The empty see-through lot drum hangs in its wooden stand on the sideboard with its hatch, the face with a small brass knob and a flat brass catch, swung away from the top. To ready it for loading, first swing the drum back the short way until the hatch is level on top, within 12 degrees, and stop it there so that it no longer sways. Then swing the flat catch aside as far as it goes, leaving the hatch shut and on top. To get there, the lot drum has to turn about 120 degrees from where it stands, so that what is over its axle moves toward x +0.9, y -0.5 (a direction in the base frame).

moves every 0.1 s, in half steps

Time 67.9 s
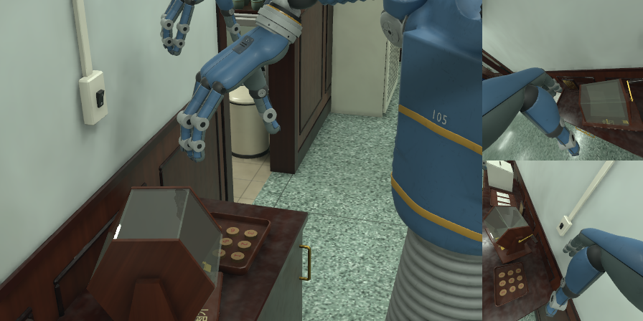C526 R470646732500600500411500455153t526483696i537667699m507668700r478668694e586541705 L489648582500600500589500545154t526517696i537333698m507332700r478331694e623564559

R504496500t500501500i500499500m500499500r500499500 L504498500
R499500491499502502500t500509502i500491501m500491500r500491500
R494508478497504501500t500511502i500488501m500488500r500488500
R482520458495506502500t500516501i500486500m500488500r500488500
R473530439495510502500t500512500i500488500m500488500r500488500 L503496499
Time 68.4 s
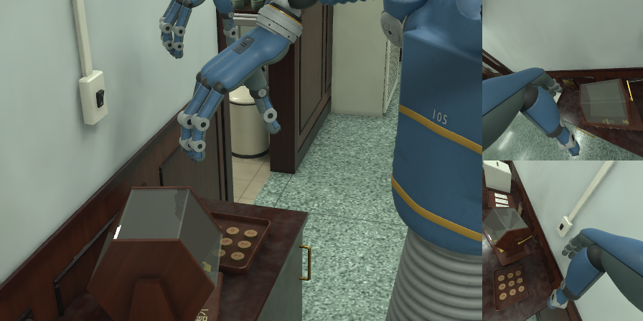C526 R468648728500600498410499457129t527498699i537651700m507655700r478655694e585542704 L489648582500600500589500545154t526517696i537333699m507332700r478331694e623564559

R463542421492514503500t500509499i500488500m500488500r500488500e473526465
R457552408491516505500t500511500i500487500m500488500r500488500e476512490
R453558397489518506500t500512500i500488500m500488500r500488500e474500517
R452560395488518508500t500512500i500488500m500488500r500488500e467500519
R450560394486518507500t500510500i500488500m500488500r500488500e458502524
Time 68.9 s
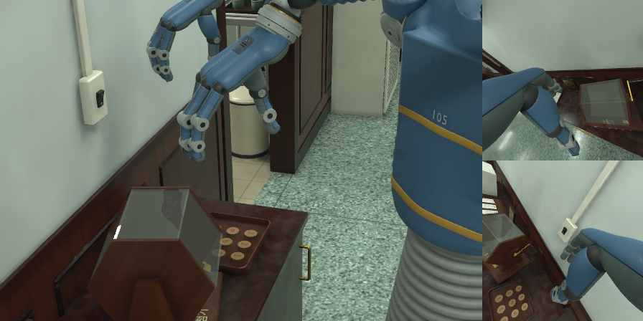C526 R458660708497600492405495469092t527515698i537632700m507635700r478635694e581544702 L489648582500600500589500545154t526517696i537333698m507332700r478331694e623564559

R449560396486518507500t500510500i500488500m500488500r500488500e448510518
R447564395486518507500t500510500i500488500m500488500r500488500e436510530
R446566397487518510500t500509500i500488500m500488500r500488500e431520516
R446566397486520509500t500509500i500488500m500488500r500488500e427532499
R448568399486520507500t500509500i500488500m500488500r500488500e424544480
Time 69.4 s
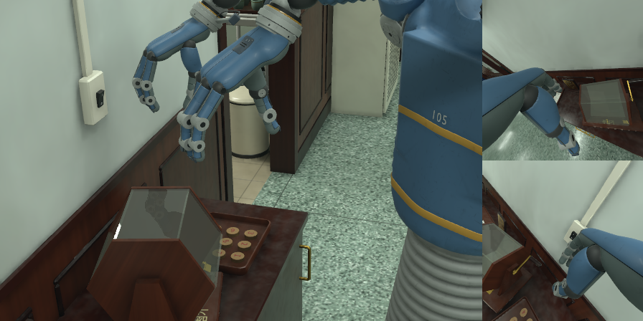C526 R446674687492599485402490482059t527529698i537612700m507616700r478616694e572546704 L489648582500600500589500545154t526517696i537333698m507332700r478331694e623564559

R447570401486520507500t500510500i500488500m500488500r500488500e425556461
R444574404486518507500t500510500i500488500m500488500r500488500e429574435
R444580409486518507500t500511500i500488500m500488500r500488500e433588415
R442584412486518507500t500511500i500495500m500488500r500489500e440602403
R446582420488518508500t500511500i500495500m500494500r500495500e446606403
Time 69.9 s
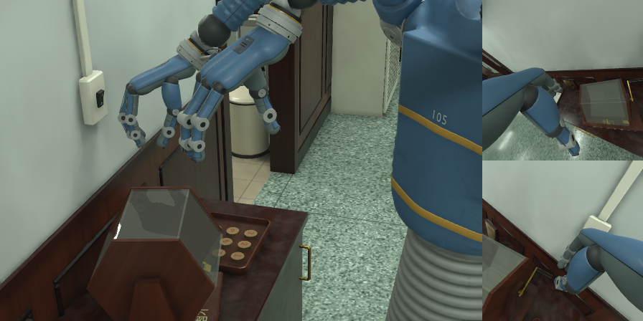C526 R434690667487597478401486496025t527545698i537597700m507597700r478597694e559558695 L489648582500600500589500545154t526517696i537333698m507332700r478331694e623563559

R449580434490516509500t500512500m500496500r500496500e452606410
R455570450493512508500t500503499i500495499m500498499e458598423
R463560464t501512496i500491497m500495498
R471548476t500503499i500499499m500499499
R477536487t500510498i500497499m500498499
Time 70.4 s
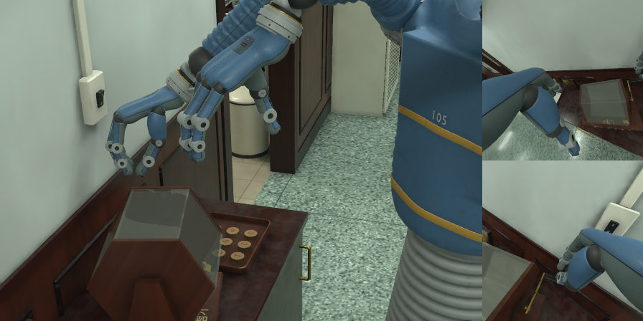C526 R425704658484595475401484503007t527558696i537590698m507593698r478595694e551573683 L489648582500600500589500545154t526517696i537333698m507332700r478331694e624563559

R485522494t501513497i500495499m500497499
Rt501515496i500492498m500496499
Rt499491503i500506502m500503502
Rt499489504m500504502
Rt499490503
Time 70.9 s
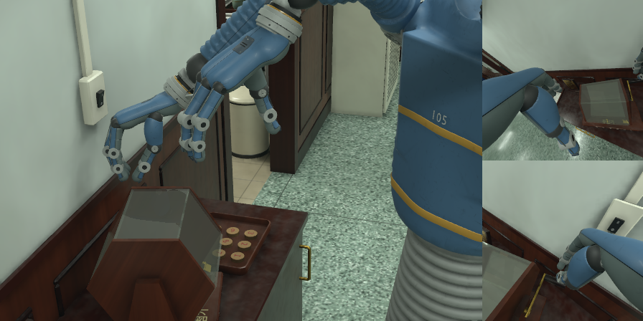C526 R423706657482595475402483503010t527557698i537593699m507593699r478595694e550578680 L490648582500600500589500545154t526517696i537333698m507332700r478331694e624563559

hold
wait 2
R504496501
R506494502
hold
hold
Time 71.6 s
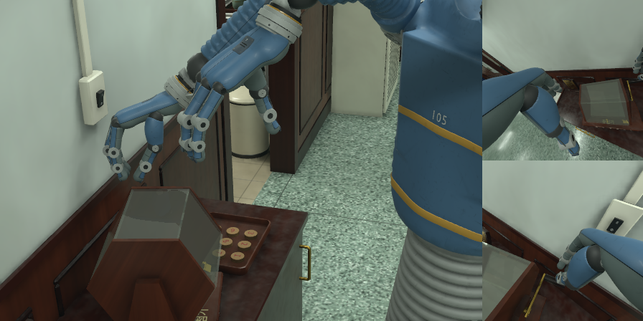C526 R423706657482595475402482503012t527556698i537594700m507594700r478595694e551577680 L489648582500600500589500545154t526517696i537333698m507332700r478331694e624563559

hold
hold
R503512503
R505528504500502500500e475528499
R506542502e469536496
R504548500e467540496
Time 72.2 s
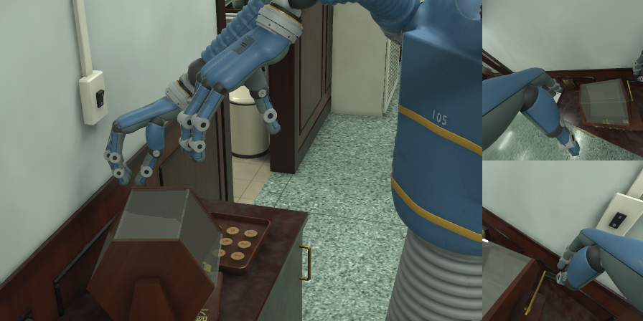C526 R424710658482595475402483504012t527556698i537594700m507594700r478595694e549579679 L489648582500600500589500545154t526517696i537333698m507332700r478331694e624563559

R501544496e467540496
R500540496e469540496
R494536498e465540501
R489540500
R484550502
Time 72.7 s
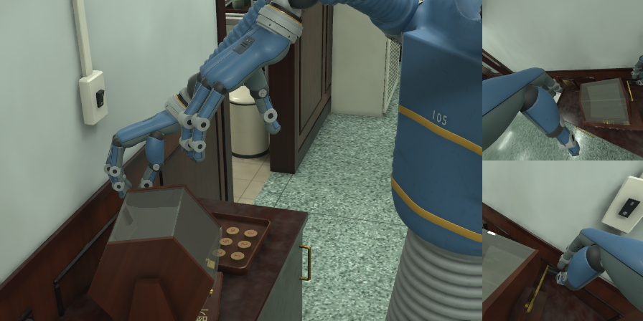C526 R422719657482595475402483504012t527555698i537594700m507594700r478595694e545585678 L490648582500600500589500545154t526517696i537333698m507332700r478331694e624563559

R486564503
R493582501e456574491
R504594500e456578491
R523598501e464576488
R539598500e474574483
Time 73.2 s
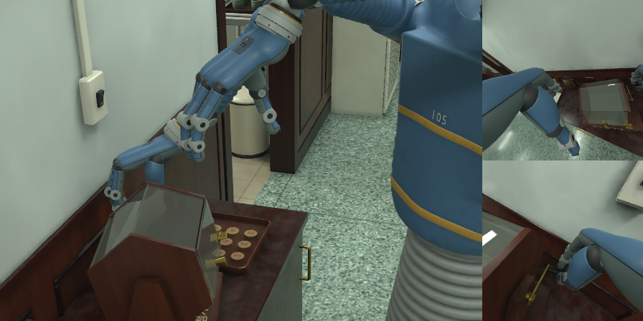C526 R422737657483595475402483504014t527555698i537594700m507596700r478595694e538596677 L489648582500600500589500545154t526517696i537333698m507332700r478331694e624563559

R558590500499502502500t500501500e487562480
R574582499e492550482
R585566497m500496498e494532489
R585548497m500495498e494516498
R576532498e491504507
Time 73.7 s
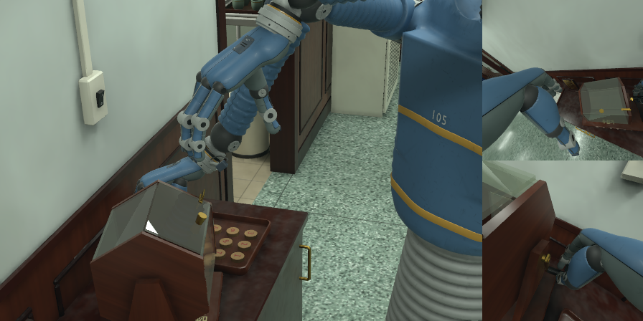C526 R436751656481595475402481505012t527556698i537594700m507595700r478595694e538603673 L490648582500600500589500545154t526517696i537333698m507332700r478331694e624563559

R567520499m500496499e488496514
R553510497m500497499e487494516
R539504499e487494516
R524500499e485498516
Re487502512
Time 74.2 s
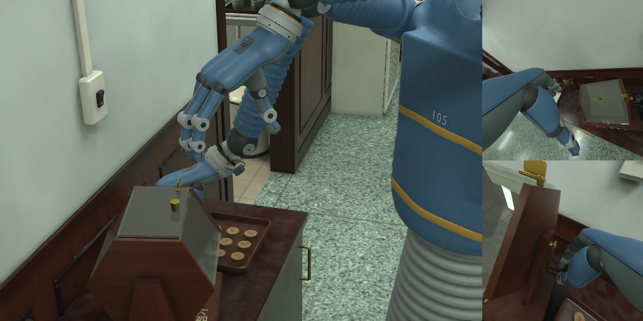C526 R445754656481595475402482505012t527556698i537594700m507593699r478595694e538601675 L490648582500600500589500545154t526517696i537333698m507332700r478331694e624564559

hold
hold
R504498501
hold
R504494501t499491500i500508500m501508499r500508500 L499498508499502502500t500492502i500508501m500508500r500508500
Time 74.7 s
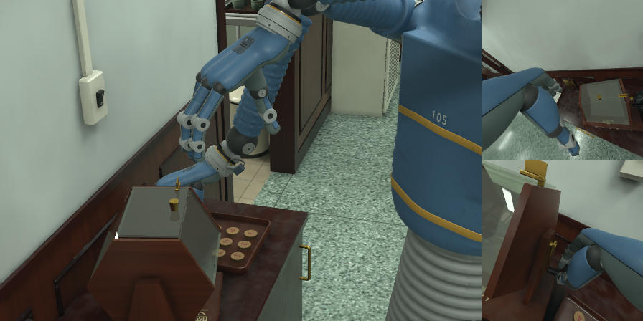C526 R445754656482595475402482504012t527556698i537594700m507593699r478595694e538600676 L489648582500600500589500545154t526517696i537333699m507333700r478332694e624563559

R503488503t499480499i500516500m501510498r500517500 L493502519497504503500t500489502i500512501m500512500r500512500
R503474510t500472499i500520500m501521499e483486526 L482510534492508503500t500490501i500512500m500512500r500512500
R503456520t501481500i500518500m500520501r500514500e477464547 L474516550490512504500t500489500i500511500m500512500r500512500
R506438539t501492501m499515502r500512500e470440574 L464522563484514507500t500490500i500512500m500512500r500512500
R510426560 L458526574484518509500t500489500i500513500m500512500r500512500
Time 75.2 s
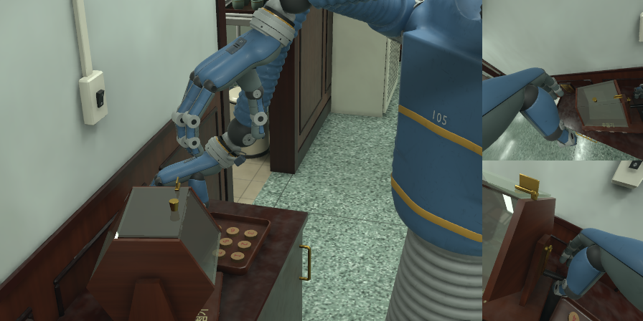C526 R446747659481595475402482505064t527529698i537619700m507619699r478618694e536594681 L484651589497600494592505538119t527499698i537355700m507353699r478353694e619563563

R517424582t500501500 L456528577481518510500t500489500i500512500m500512500r500512500
R521430599r500501500 L456530577483520510500t500490500i500512500m500512500r500512500
R523442604 L457532575483520510500t500490500i500512500m500512500r500512500
R523456600 L457536575483520510500t500491500i500512500m500512500r500512500
R521468588 L456540573483520510500t500491500i500512500m500512500r500512500
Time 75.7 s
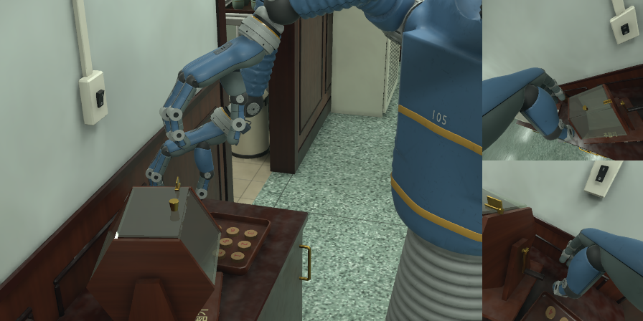C526 R450735679481595475402482505064t527530698i537620700m507620700r478621694e533579698 L474658604490598482596514524084t527483698i537374700m507372700r478372694e610564574

R518476574 L457542571483520510500t500491500i500512500m500512500r500512500
R513482553 L458542567483518510500t500490500i500512500m500512500r500512500
R510490530 L461544566483518510500t500490500i500512500m500512500r500512500
R506494511 L463548565483520510500t500490500i500512500m500512500r500512500
L464554563483520510500t500489500i500510500m500512500r500512500
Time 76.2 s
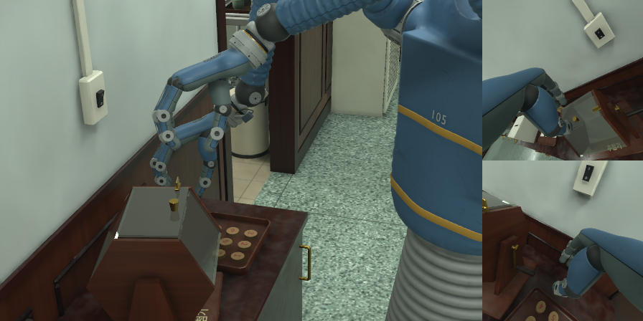C526 R451733687482595475402482505064t527530698i537620700m507620700r478621694e531575708 L464667618482594471597522509050t527468698i537394700m507392700r478391694e600567587

L465558559485520511500t500489500i500505500m500505500r500505500
L470564555485520511500t500488500i500503500m500505500r500504500
L474568548486520509500t500499500m500501500
L482568540486518509500t500493498i500506499m500505499
L488564530488516508500t500496500i500501500m500501500
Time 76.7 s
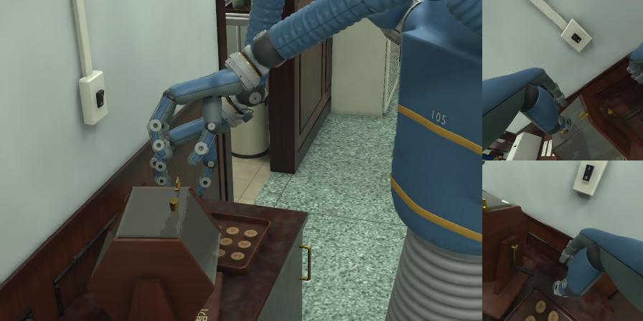C526 R451733687482595475402483505064t527530698i537620700m507620700r478621694e532574708 L457681628472589464596527493031t527456698i537400699m507399699r478397694e591573596

L493556519491512507500t500492498i500503499m500502499
L497542507t501486497i500506498m500503499
L501530503t500499500i500499500m500499500
L503518499t500497500i500501500m500501500
L504508500t499506502i500494502m500497501
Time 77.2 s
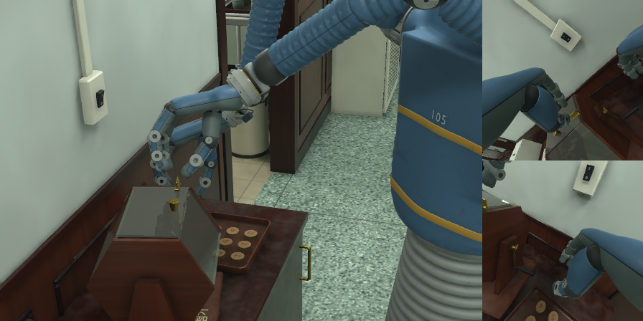C526 R452733687482595475402483505064t527530698i537620700m507620700r478621694e532574707 L456689629468587462595530489022t527448697i537402699m507400699r478397694e587578598

hold
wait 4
L505496498
R503494497 L508494497
hold
hold
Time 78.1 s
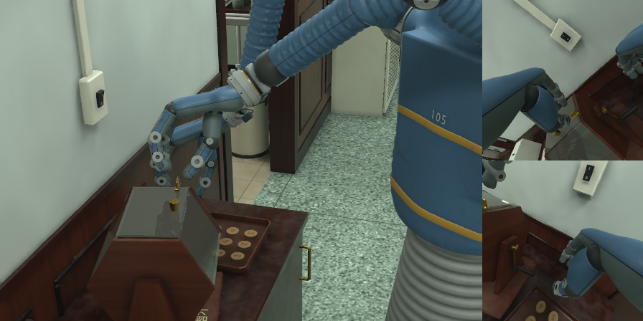C526 R451733687482595475402483505064t527530698i537620700m507620700r478621694e532574707 L456689629468587463595530489028t527452698i537398700m507398699r478397694e587578598

hold
hold
L503498499t500499500i500502500m500501500r500501500
L502508501t500495500i500506500m500505500r500505500
L500520500499500497500i500506500
L498530499t500496500i500507500m500505500r500505500
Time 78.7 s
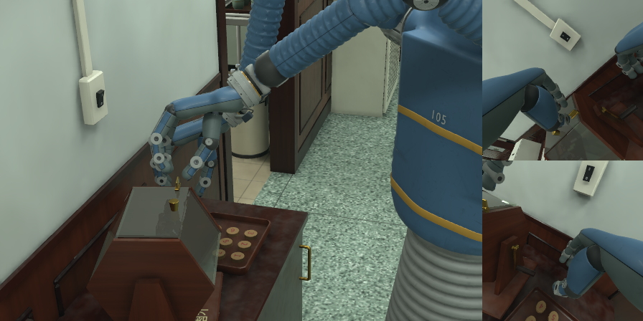C526 R452732687482595475402483505064t527530698i537620700m507620700r478621694e532574707 L456690629469587462595529489020t527448698i537403700m507402700r478401694e586578598

L498530499t500497500i500507499m500505500r500505500
L500524500t500497500i500507499m500505500r500505500
L503516499t500497500i500506500m500505500r500505500
R504496500 L504510500t500496500i500504500m500505500r500505500
L503504499500504500500t499496500i500505500m500505500r500505500
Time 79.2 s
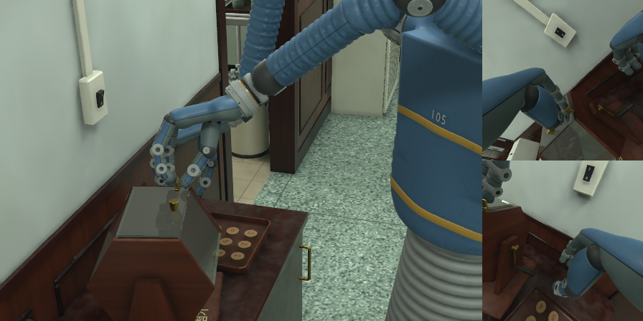C526 R452732687482595475402483505064t527530698i537620700m507620700r478621694e532574707 L456695629470587462595528489007t527443698i537412700m507409700r478408694e584581599

L503500499500508500500t499496500i500500499m500505500r500505500
L501498496500514500500t500496500i500499500m500505500r500505500
L501496496500522500500t501495498i500504499m500501499r500507500
L500496496500530500500t502484494i500512496m500503497
L500498496500536500500t503473490i499519493m500505497
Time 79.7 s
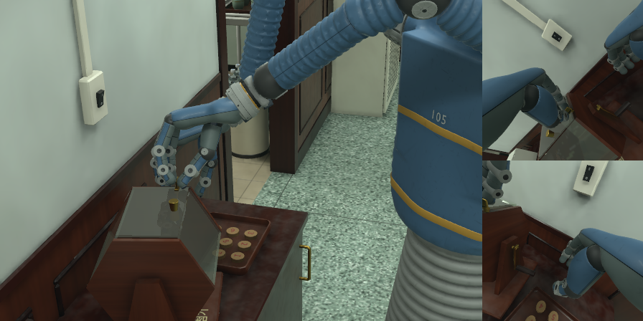C526 R452733687482595475402483505064t527530698i537620700m507620700r478621694e532574707 L455696630466587465594528478000t527440697i537413700m507415698r478417694e585582594

L501498498500540500500t503470488i499520492m500506497e506526431
L502498501500538500500i499521492
L504500501502532501500t503472489i499523491m500503499r500501500
L504500501502522501500t503477491i498524490
L503498497502514501500
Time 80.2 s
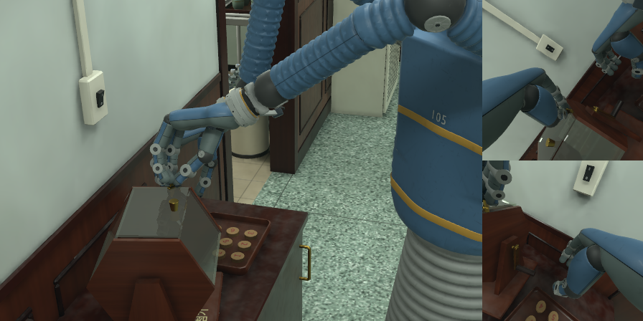C526 R452733687482595475402483505064t527530698i537620700m507620700r478621694e532574708 L454696630458587474586528456000t525433695i537413700m507420696r478419694e588584582

hold
hold
L503498497500500500500
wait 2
L503496497t503488496i500512496m500501500
L501496496t500501500i500501500m500501500
L498492495t500502500i500499500m500498500r500498500
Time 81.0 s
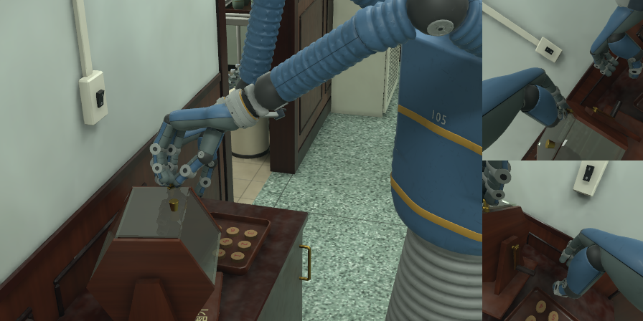C526 R452733687482595475402483505064t527530698i537620700m507620700r478621694e532574708 L454696630458587476584528454000t525434696i536413700m507420696r478419694e588585581

L494490493t500503500i500498500m500497500r500497500
L486486492t499503500i500497499m500495500r500495500
L481484494t500506500i500491500m500491501r500490500
L480486501500506500500t501508501i501494499m500490502r500489500
L484490509499510502500t502509502i501497500m500491503r500491500
